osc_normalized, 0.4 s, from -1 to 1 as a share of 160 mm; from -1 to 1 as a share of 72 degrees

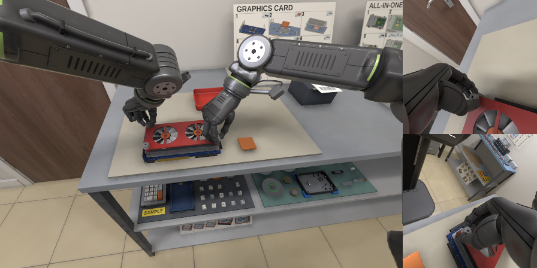R 439 -98 65, 0 0 -100, -45 89 0, 8, tips 14 30 104, 20 49 106, 5 51 105, -8 35 48, -18 34 44. L 517 83 66, 0 0 -100, -64 -77 0, 8, tips 13 -29 104, 20 -49 105, 5 -51 105, -8 -35 47, -18 -35 43. Base. Camera 135 -13 386, 70 -10 -71, -14 -99 0

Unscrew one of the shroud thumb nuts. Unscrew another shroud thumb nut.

[0.001, 0.000, 0.002, 0.000, 0.000, -0.146, 0.66, 0.003, -0.041, 0.008, 0.005, 0.042, 0.006, 0.002, 0.038, 0.005, 0.000, -0.007, 0.002, -0.002, -0.007, -0.001, 0.002, 0.003, 0.003, -0.002, 0.000, -0.143, 0.65, 0.000, 0.045, 0.007, 0.006, -0.040, 0.005, 0.001, -0.034, 0.006, 0.000, 0.007, 0.002, 0.000, 0.000, 0.000, 0.000, 0.000, 0.000]
